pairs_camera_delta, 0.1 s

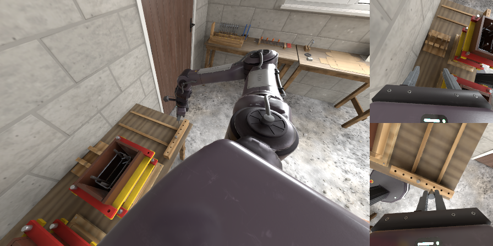R -41 -35 788, -18 59 79, -6 -81 59, 17. L -675 230 317, 8 13 99, 99 14 -10, 60. Base. Camera 809, 0 -60 -80

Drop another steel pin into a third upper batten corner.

R: position x=-25 y=+18 z=-52 rotation rx=-0.5 ry=-1.7 rz=-2.4 grip=-17 | L: position x=+0 y=+0 z=+0 | base forward=+0 left=+0 turn_left=+0.0
